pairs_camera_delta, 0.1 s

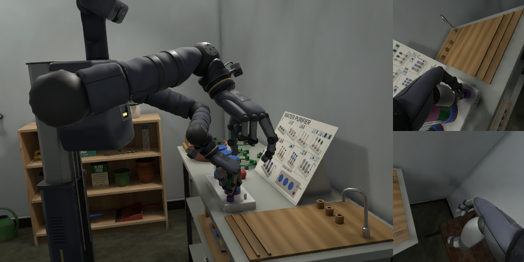R 114 44 718, 5 98 20, 76 9 -64, 62, tips 15 8 124, 24 85 125, 7 85 125, -10 40 66, -21 39 60. L 112 202 1157, 10 94 32, -94 -2 35, 0, tips 15 -42 124, 23 -51 125, 6 -51 125, -10 -41 60, -21 -40 54. Base. Camera 502, -5 -98 -20

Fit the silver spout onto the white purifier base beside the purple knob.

R: position x=+0 y=+0 z=+0 thumb thumb_x=+0 thumb_y=+0 thumb_z=+0 index index_x=+0 index_y=+0 index_z=+0 little little_x=+0 little_y=+0 little_z=+0 | L: position x=+0 y=-20 z=-3 thumb thumb_x=+0 thumb_y=-4 thumb_z=-1 index index_x=-1 index_y=+2 index_z=-1 middle middle_x=+0 middle_y=+2 middle_z=-1 ring ring_x=+0 ring_y=+0 ring_z=+0 little little_x=+1 little_y=+1 little_z=+1
